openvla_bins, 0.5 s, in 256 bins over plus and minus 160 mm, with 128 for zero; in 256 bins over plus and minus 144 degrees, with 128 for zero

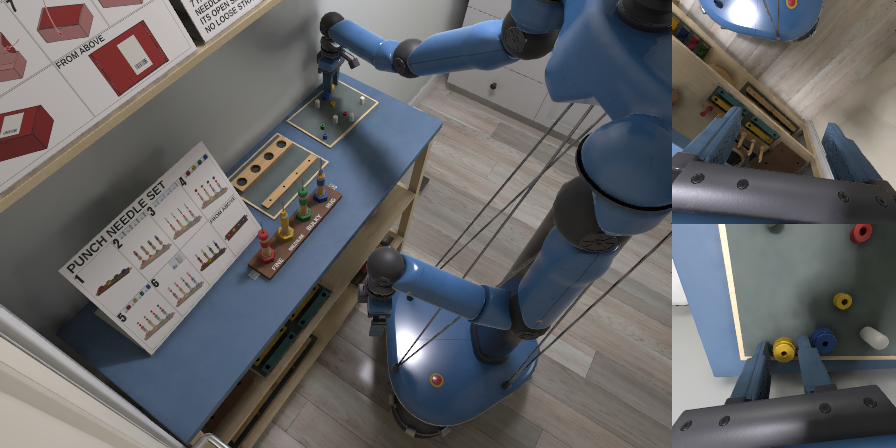R -17 -462 1639, -3 55 83, -46 73 -50, 33. L 91 205 1159, -3 55 83, -1 84 -55, 94. Base. Camera 1143, 3 -55 -84

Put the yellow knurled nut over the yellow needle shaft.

128 130 131 128 128 128 1 128 128 128 128 128 128 255 128 128 128
